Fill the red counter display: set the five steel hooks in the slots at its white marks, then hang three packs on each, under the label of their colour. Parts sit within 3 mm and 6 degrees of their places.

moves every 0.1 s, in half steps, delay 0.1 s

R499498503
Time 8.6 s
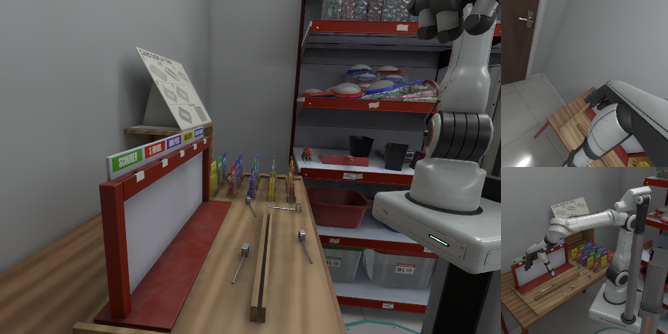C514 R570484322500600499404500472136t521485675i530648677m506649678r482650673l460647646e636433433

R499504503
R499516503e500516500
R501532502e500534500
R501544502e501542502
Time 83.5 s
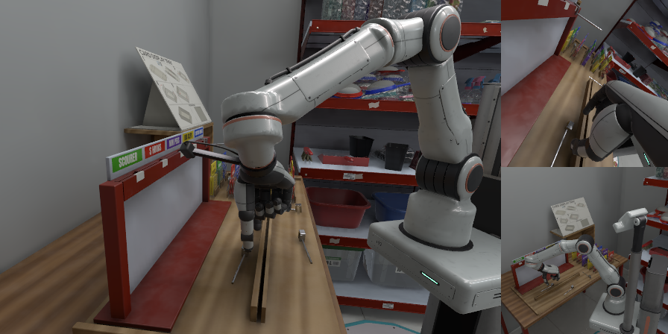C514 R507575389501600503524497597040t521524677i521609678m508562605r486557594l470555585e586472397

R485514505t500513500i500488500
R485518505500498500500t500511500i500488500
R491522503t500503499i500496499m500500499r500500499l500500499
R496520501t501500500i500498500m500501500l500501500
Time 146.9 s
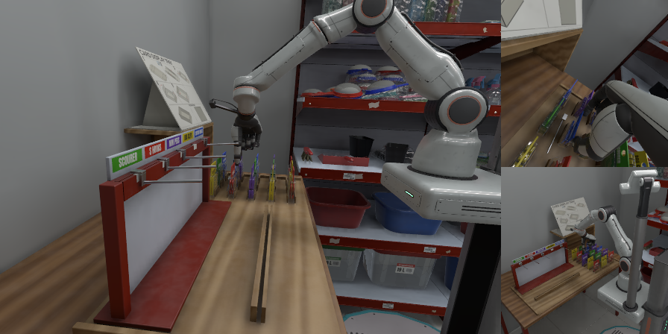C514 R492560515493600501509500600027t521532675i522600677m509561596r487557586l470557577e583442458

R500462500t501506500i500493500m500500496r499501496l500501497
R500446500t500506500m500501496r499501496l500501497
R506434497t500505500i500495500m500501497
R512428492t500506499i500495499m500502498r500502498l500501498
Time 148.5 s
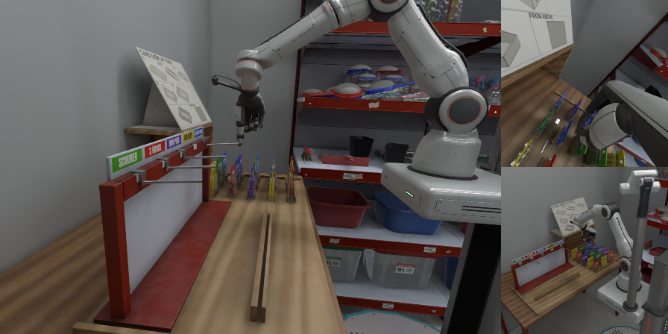C514 R494542513493600501509500600001t521549676i523581678m509562606r486557594l470555585e591435456

Rt500504500i501494500
Rt500504500i500494500
Rt500504500i500496500
Rt500499500i499506499
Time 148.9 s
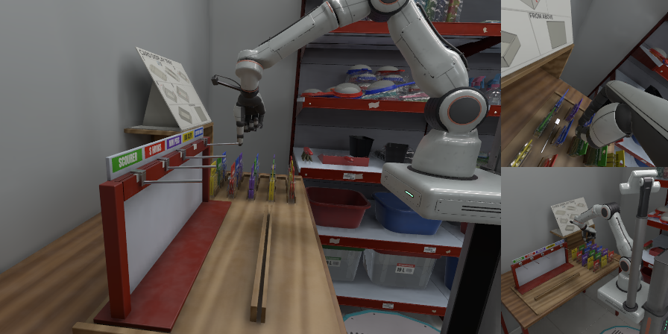C514 R494542513493600501509500600000t521553677i523575679m509562606r486557594l470555585e591435456

R501500499t500492500i499513499
R500502500t500486500i497523501
R499506501t500483500i498520500
R500508503t500482500i499518500
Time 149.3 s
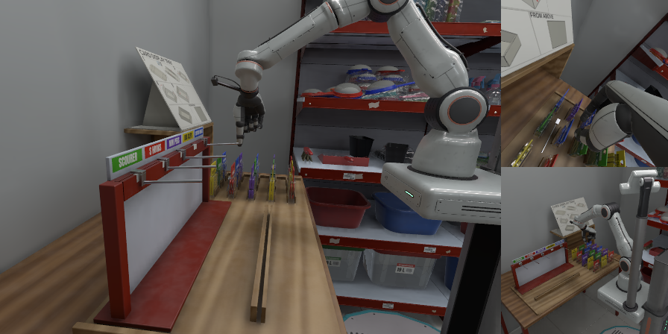C514 R493543513493600501509500600016t521541677i521594679m509562606r486557594l470555585e590435456

R500510503t500482500i500516499
R500512503t500483500i500516500
R499512501t500489500
R499510501
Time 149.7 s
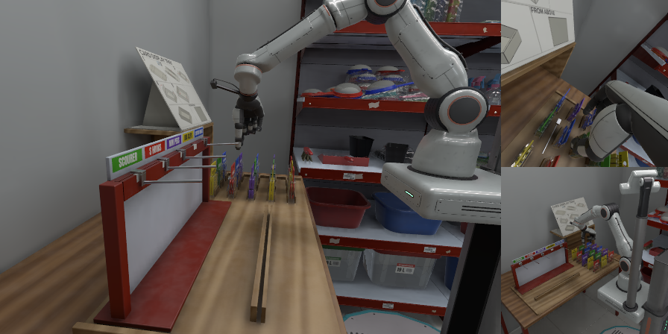C514 R493546514493600500509500600046t521520677i521613678m509562606r486557594l470555585e589437457

R499510501
R499510501
R499510501
R499510501
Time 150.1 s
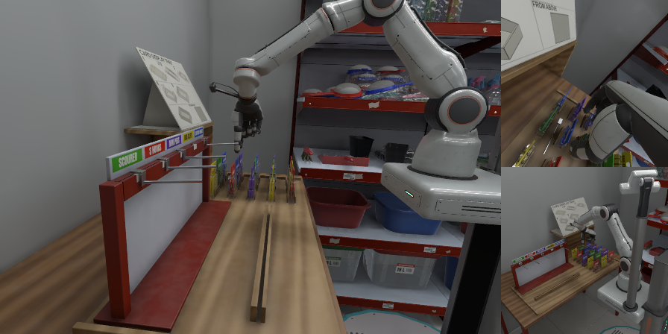C514 R492549514493600500509500600048t521519677i521614678m509562606r486557594l470555585e587438457

R500510503
R501510501
R501510499
R501510499
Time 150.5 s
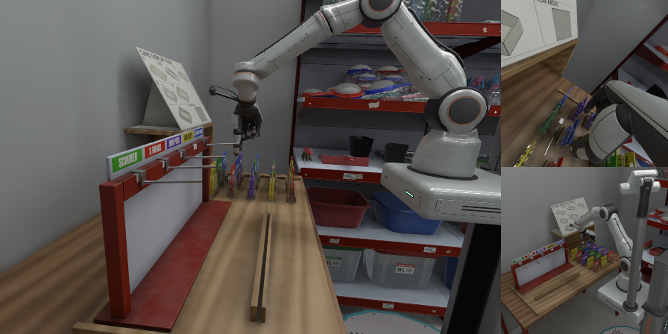C514 R492551515493600501509500600048t521519677i521614678m509562606r486557594l470555585e586439457

R501506499
R503502500
R503500500
hold
hold
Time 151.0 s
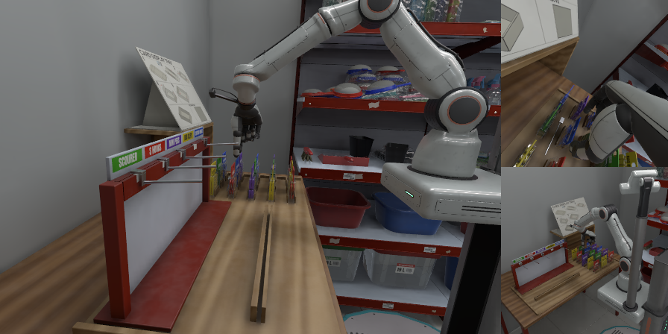C514 R492552515493600501509500600048t521519677i521614678m509562606r486557594l470555585e586439458

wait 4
R503508500
R503518500
R503530500
R503534500
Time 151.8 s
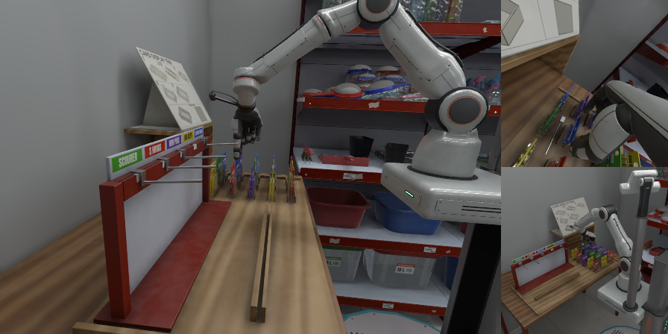C514 R492556515493600500509500600048t521519677i521614678m509562606r486557594l470555585e584441458

R503528500
R503520500
R503508500
hold
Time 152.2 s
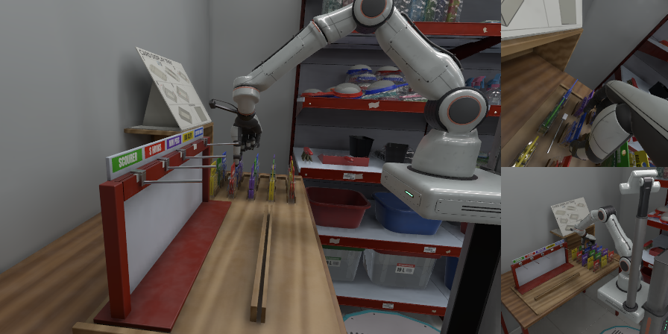C514 R492561515493600500509500600048t521519677i521614678m509562606r486557594l470555585e582442459

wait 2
Rt500505500i500497500
Rt500508500i500495500
Rt500507500i500495500
Rt501500500i500499500
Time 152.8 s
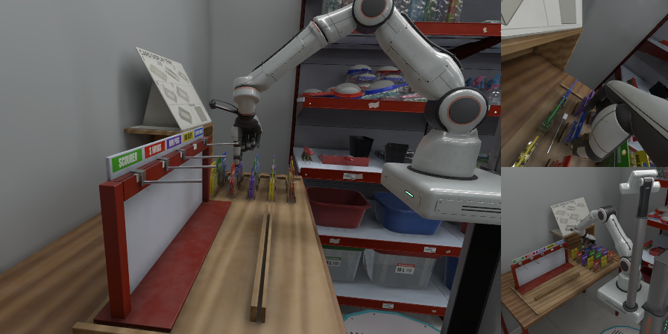C514 R492561515493600501509500600042t521524677i521612678m509562606r486557594l470555585e582442458

Rt501503500i501495500m500499499r500500499l500500499
Rt500507499i501492499m500499495r500500496l501501497
Rt500511499i501490499l501501496
Rm500500495r500500496l501501496
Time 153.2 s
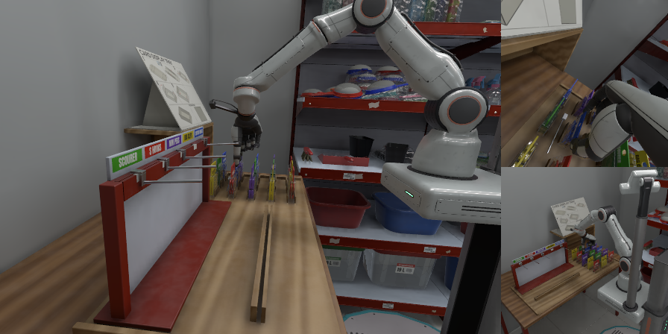C514 R492561515493600501509500600041t521524677i522610678m509561602r486557591l470556582e582442458

Rt501511499i501489499m500500495r500500496l501501496
Rr500500496
Rt501511499m500500496r500501496l500501497
Rt500507499i500494499m500500496
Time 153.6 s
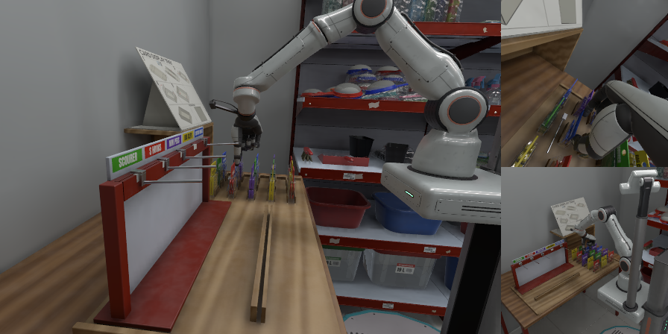C514 R492561515493600501509500600026t522533676i522600677m509562597r486557586l470557578e582442459

Rt501500500i499500500m500500499r499500500l501500500
Rt500490501i499509501m500500506r500500503l501498504
Rt500483501i499516501m500500509l500498506
Rt500483501i500515501m500501509r500500503l500499506
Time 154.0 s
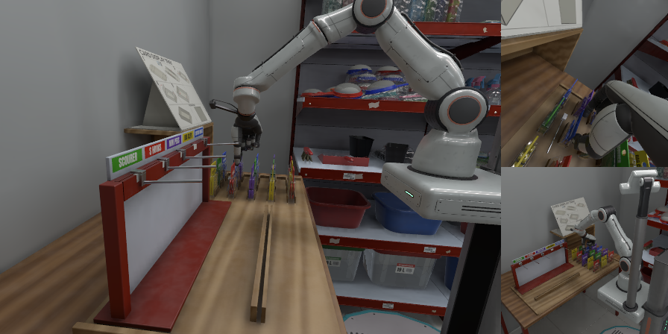C514 R492561515493600501509500600036t521527676i521608678m509561600r486557588l470556580e582442458

Rt500488500r500500503l500500503
Rt500496500i500502500r500500503l501500502
Rr500500503
Rt500502500r500500503
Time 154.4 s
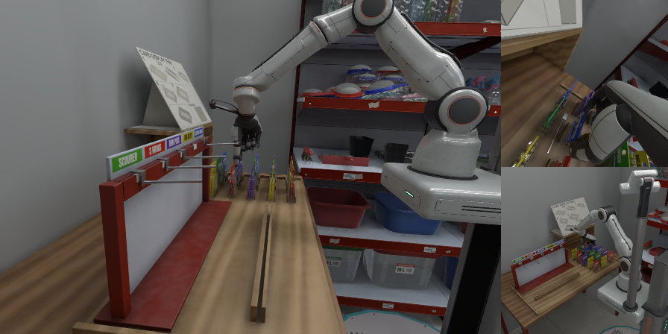C514 R492561515493600501509500600050t521517677i521615678m509562605r486557592l470555584e582442458

R503496500
hold
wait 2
R500498500
R497498500
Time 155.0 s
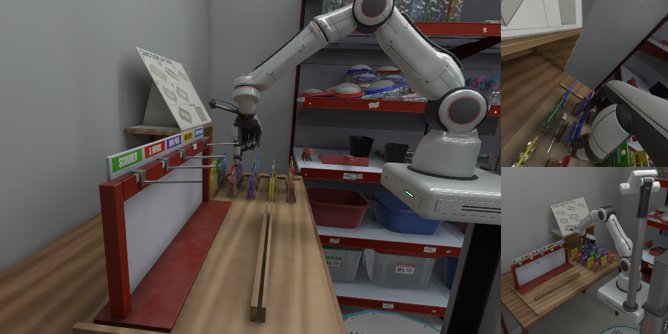C514 R492561515493600501509500600049t521518677i521615678m509562605r486557593l470555584e582442459

hold
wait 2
Rt500505500i500495500
hold
Ri500495500
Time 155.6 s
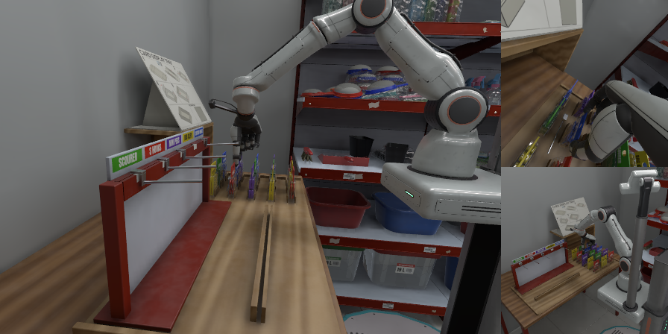C514 R491561515493600501509500600044t521521677i521611678m509562605r486557593l470555584e582443459

Rt500499500i500494500
Rt500502500i500496500
Rt501507499i501494499m500499497r500500497l500501497
Rt500512499i501492499m500499495r500500496l501500496
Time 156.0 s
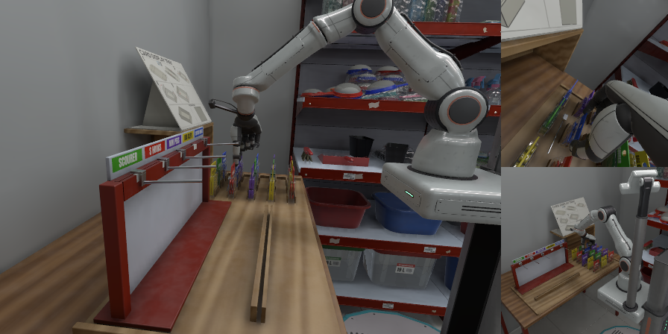C514 R491561515493600501509500600043t521521677i521609678m509562605r486557593l470556584e582443459

Rr500500496l501501496
Rt500512499i501490499m500500495r500500496l501501496
Rt501511499i501489499m500500495r500500496
Rr500501496l500501497
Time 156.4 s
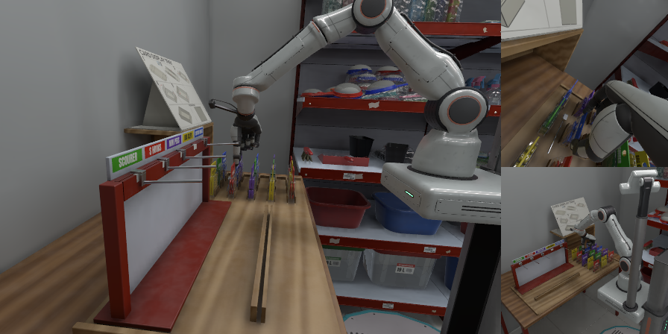C514 R491561515493600501509500600041t521523677i521609678m509562598r486557587l470557579e582443459

Rm500500496r500501496l500501497
Rm500500496r499501496l500501497
R503492500
R501484499m500501496r499501497l500501497
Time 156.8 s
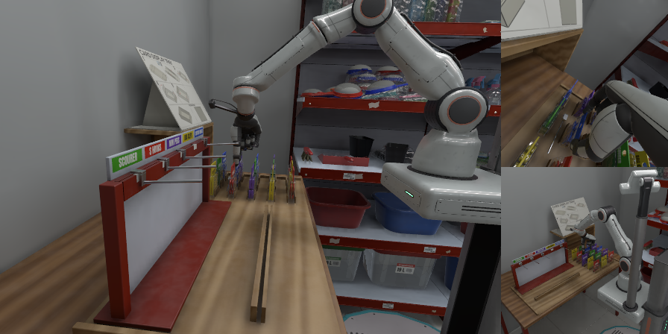C514 R491560515493600501509500600041t521523677i521609678m509562593r486558583l469558575e582442458

R501470499
R500454500
R504440499m500502498r500502498
R509432495
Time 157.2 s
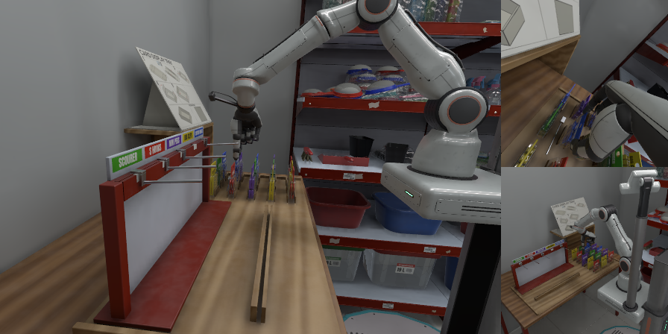C514 R492551515493600501509500600042t521523677i521609678m509563590r486559580l469559573e586439457

R515426490
R524422482
R535426474
R542434466500502497500
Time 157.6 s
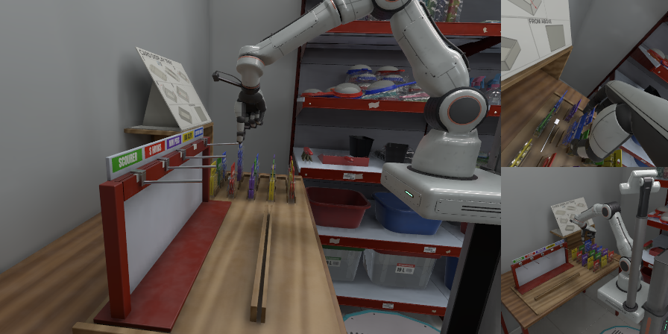C514 R497535511492600501509500600043t521523677i521609678m509564589r486560580l469559573e595431454

R548444457
R550452450
R554464446
R554472441
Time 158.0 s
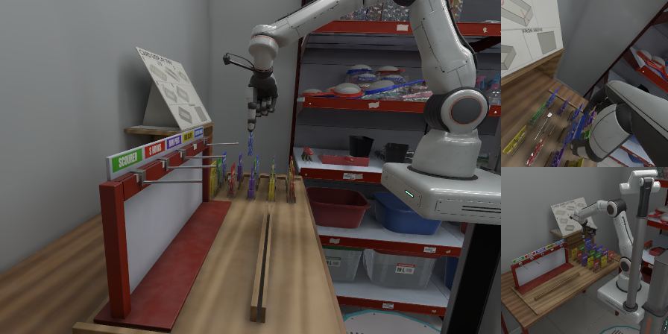C514 R509524498492600501510499600043t521523677i521609678m509564589r486560580l469559573e608424449

R554484438
R555494435499500499500
R555504432
R552510432
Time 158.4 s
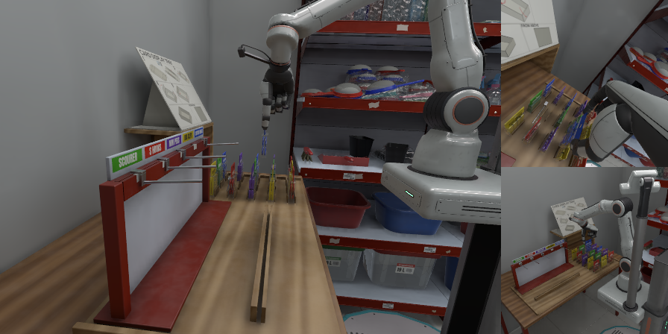C514 R519523486492600501510499600043t521523677i521609678m509564589r486560580l469559573e620420444

R549520432
R546528435
R543536434
R540540437
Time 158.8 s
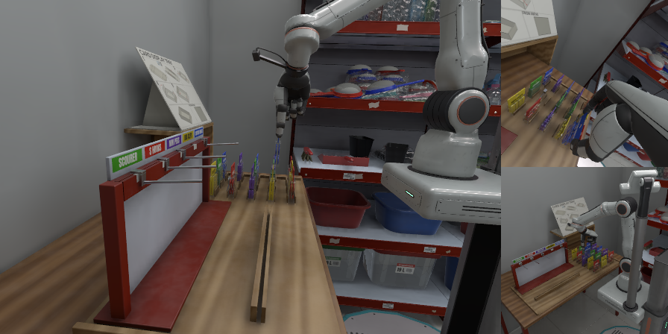C514 R529529471492600502510499600043t521523677i521609678m509564589r486560580l469559573e626418442

R537548440
R536554444499500499500
R531560451
R525566459
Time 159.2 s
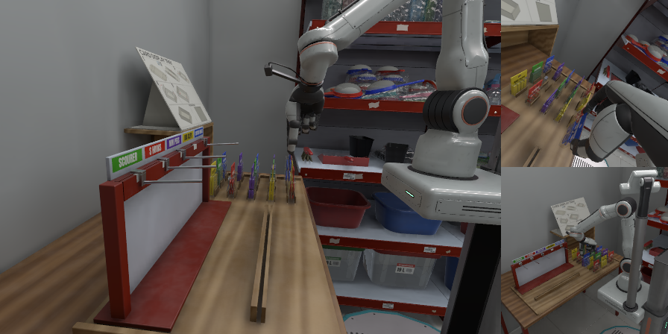C514 R536541458493600502510499599043t521523677i521609678m509564589r486560580l469559573e625419439

R519566470
R512562481
R506552492
R504544499
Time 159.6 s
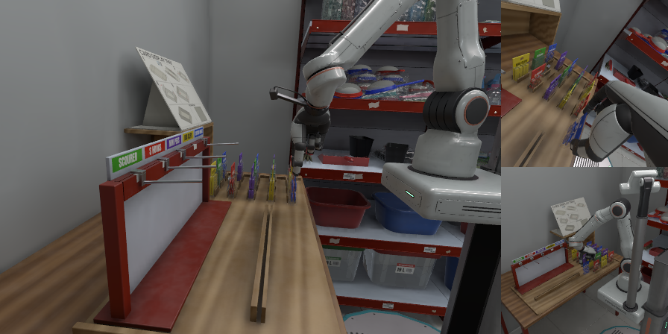C514 R539556453493600502510499599043t521523677i521609678m509564589r486560580l469559573e617421436

R501532501
R501522501
R501516501
R503510503
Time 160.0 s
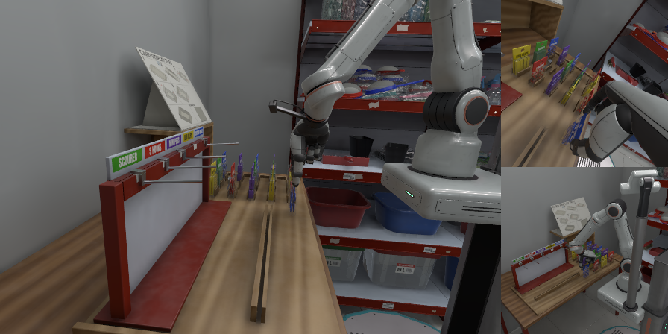C514 R539561453493600501510500600043t521523677i521609678m509564589r486560580l469559573e613422435

hold
hold
hold
R501500499
R501502499
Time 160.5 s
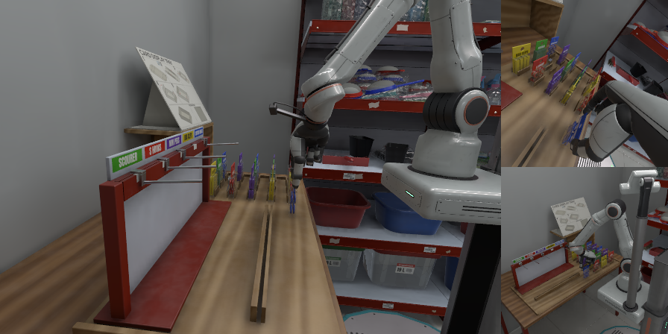C514 R539561454493600501510500600043t521523677i521609678m509564589r486560580l469559573e613422435

R501502501
R501502501
R501498501
hold
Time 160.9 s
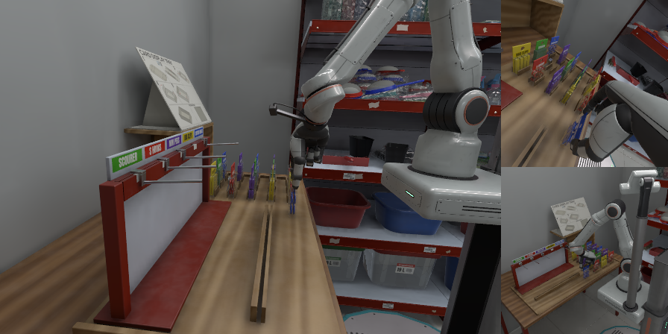C514 R539562453493600501510500600043t521523677i521609678m509564589r486560580l469559573e612422435

hold
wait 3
Rt501507499i500494499
Rt500501500i500499500
Rt500499500i500501500
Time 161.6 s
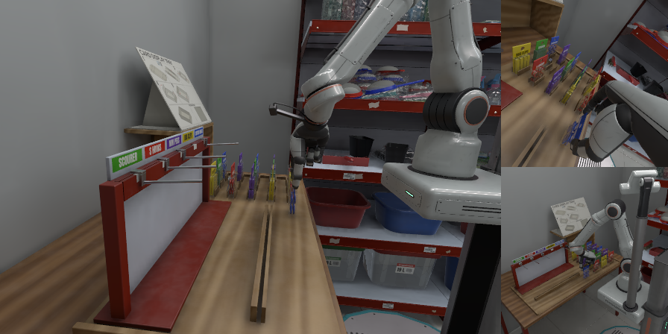C514 R539562453493600501510500600043t521523676i521609678m509564589r486560580l469559573e612422435

Rt500498500i501501500
Rt500498500i500502500
Rt500497500i500502500
Rt500497500i500503500
Rm500500501r500500501l500500501
Rt500499500m500499507r500497504l501498505
Rm500499508r500497509l500498504
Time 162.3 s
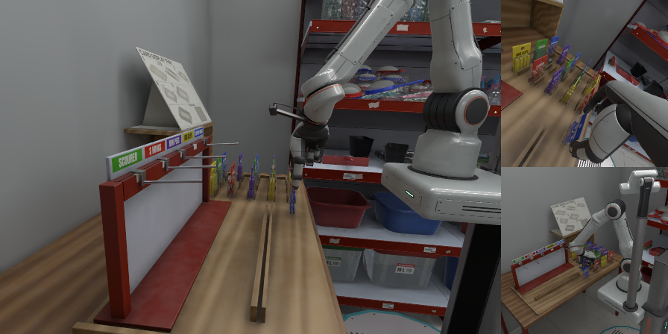C514 R539562453493600501510500600050t521518677i521614678m509564589r486560580l469559573e612422435

R501496501t500501500m500500508r500499506l501497508
R501490501m500500508r500499504
R500478503m500499507r500500503l501499506
R498466507m500498506
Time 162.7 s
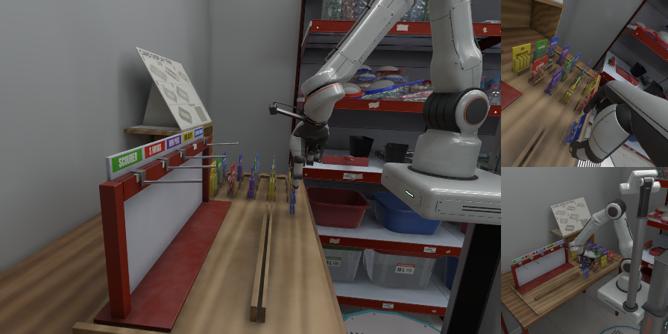C514 R539560454493600501510500600049t521518677i521614678m509563600r486557588l469555581e614422436

R489458521r500500503l501500503
R475456544r500500503
R464462567m500500501r500500503
R453472588500502500500
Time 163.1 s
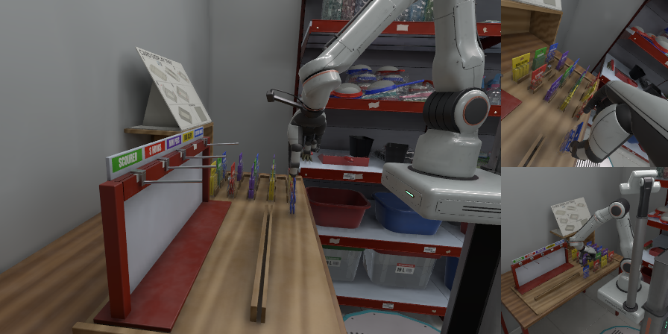C514 R533550463493600500510500600048t521519677i521614678m509562605r486557592l470555585e617421439

R448480600
R446484605r500500501
R446488607
R446492607
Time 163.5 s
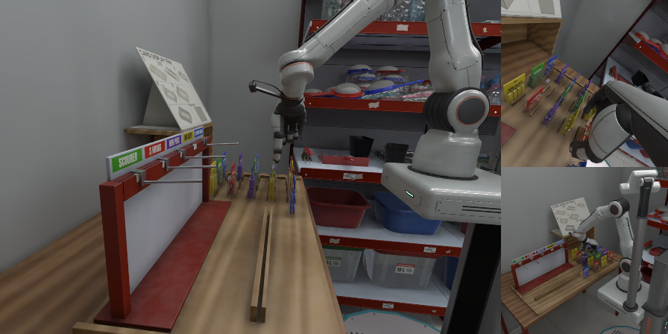C514 R523547482494600500510501599048t521519677i521614678m509562605r486557593l470555585e610423445

R446494607
R446494610
R449496608503500503500
R449500608
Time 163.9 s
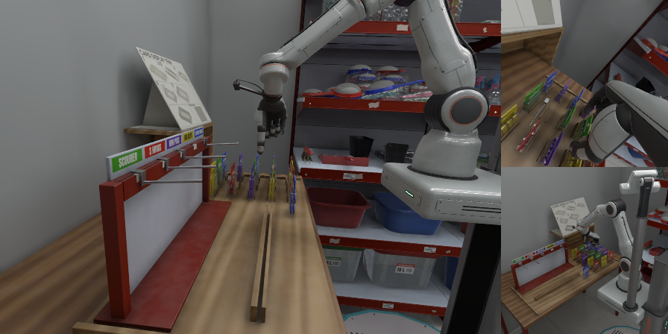C514 R511545506494600500510501599048t521519677i521614678m509562605r486557594l470555585e600429454

R449504608
R450508606
R455512597
R465520574
